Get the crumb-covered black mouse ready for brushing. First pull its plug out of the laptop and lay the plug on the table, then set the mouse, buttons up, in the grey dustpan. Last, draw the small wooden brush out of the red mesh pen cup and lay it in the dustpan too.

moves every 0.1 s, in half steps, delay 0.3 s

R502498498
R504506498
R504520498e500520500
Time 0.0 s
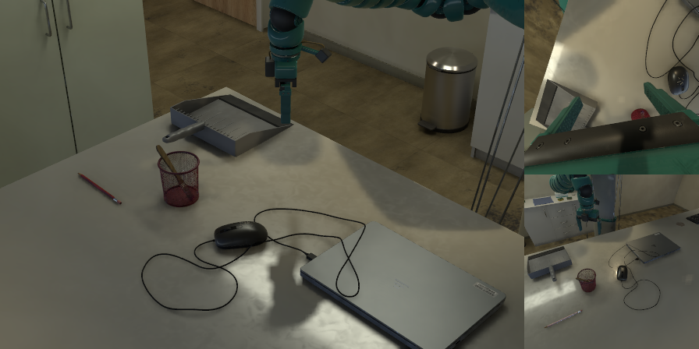C534 R512735665500600500498500400110e544678709

R502534500e498536500
R502542500e498544500
R502542498e500542500
R504534498e500536498
R504516500
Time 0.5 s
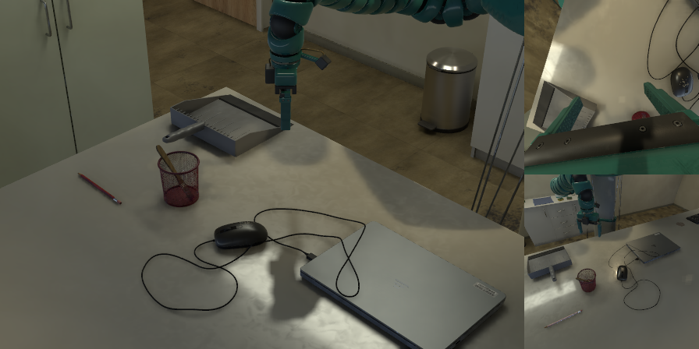C534 R512743665500600500498500400110e544684709

hold
R502498498
hold
hold
R503506476494512498460
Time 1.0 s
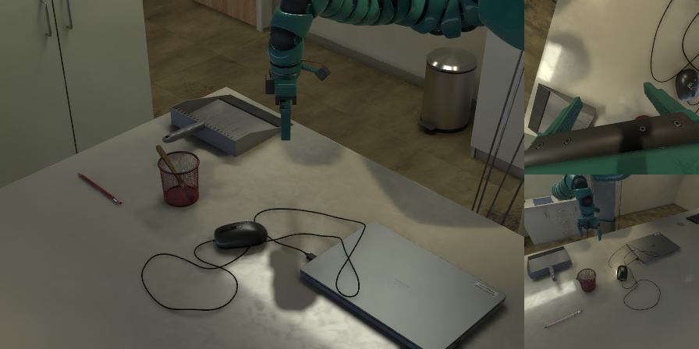C534 R512746665500600500498500400110e544689709

R504512452488526493460e487524477
R509522430489544487460e486532461
R516528419489556481460e488520453
R516530411487558479460e490510451
R511524408481556481464
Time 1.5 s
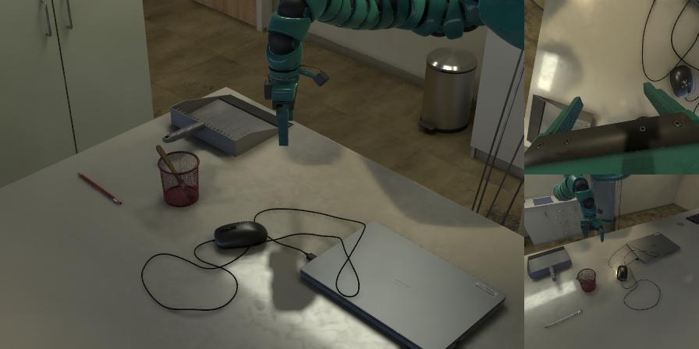C534 R513750654506599492474494404076e542692704

R507522408479554481500e488534461
R505522408481554481500e494542466
R507524406483556479500e498550458
R511524406483558477500e504538462
R509526402483560479500e508544458
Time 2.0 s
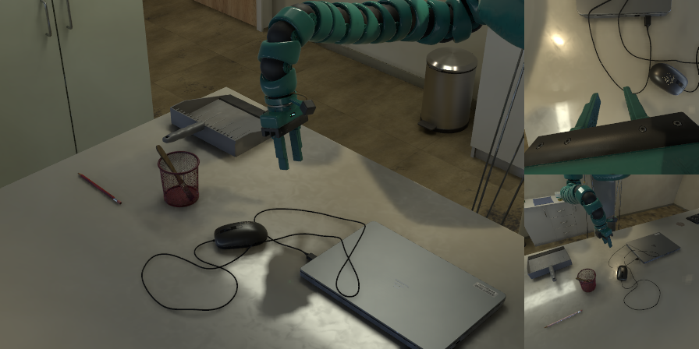C534 R515757630516594471429491430034e540698692

R507524402485560481500
R503524400483558485500
R497522406482554491500
R494518410480552497500
R494520416480550499500
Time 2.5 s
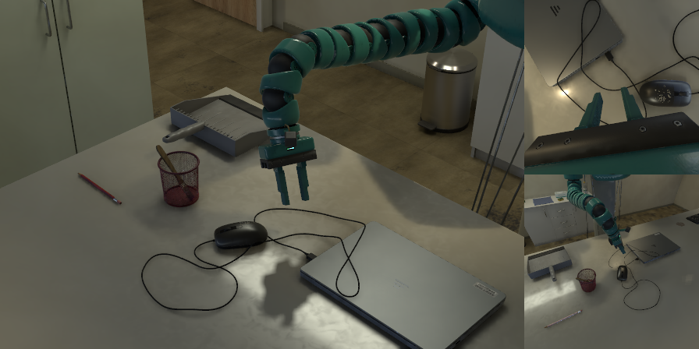C534 R516764608514587453404500471034e543705681

R494518426482548503500
R493514430482548505500
R497512434482546507500
R499514440482542507500
R499508448482536509500
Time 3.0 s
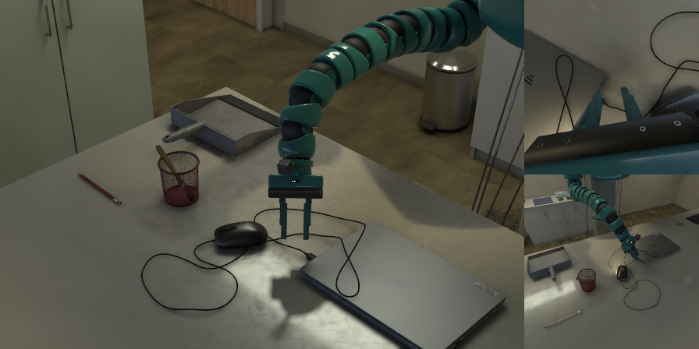C534 R514770584489577437402501519034e553704669

R498508460486530507500
R498502468490522505500
R499500480494516506500e508548504
R498496494496510506500
hold
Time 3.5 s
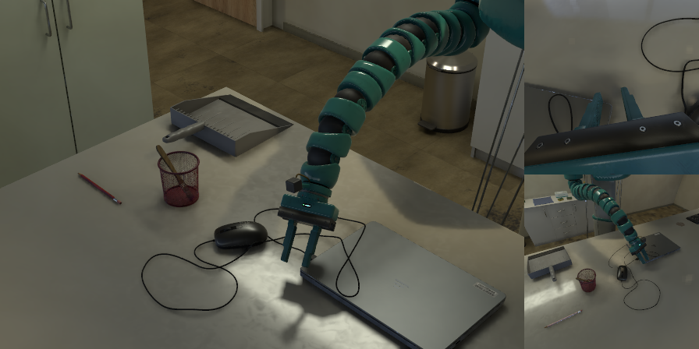C534 R514773573470569434410502543034e563707658

hold
hold
R502498500
hold
R502498502
